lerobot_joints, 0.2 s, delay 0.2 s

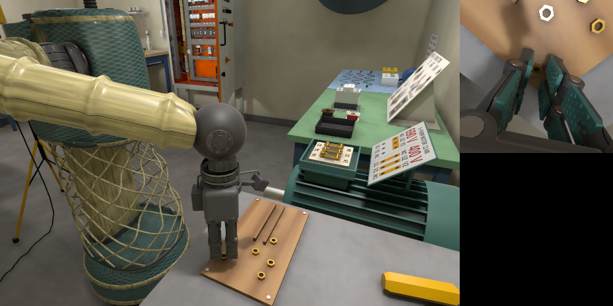R joints 111 55 56 92 102 73 4, 792 -417 42, 0 0 -100, 47 -88 0, 18. Torso joints 580. Base. Camera 979 -737 420, -42 79 -44, 89 45 -3
{"j1.pos": 110.9, "j2.pos": 54.8, "j3.pos": 56.0, "j4.pos": 92.0, "j5.pos": 101.5, "j6.pos": 73.3, "j7.pos": 3.6, "grip.pos": 16, "t1.pos": 580.4, "forward.pos": 0.0, "left.pos": 0.0, "turn_left.pos": 0.0}

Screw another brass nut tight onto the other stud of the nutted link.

{"j1.pos": 110.0, "j2.pos": 54.8, "j3.pos": 55.7, "j4.pos": 91.9, "j5.pos": 101.1, "j6.pos": 72.2, "j7.pos": 3.5, "grip.pos": 16, "t1.pos": 580.5, "forward.pos": 0.0, "left.pos": 0.0, "turn_left.pos": 0.0}
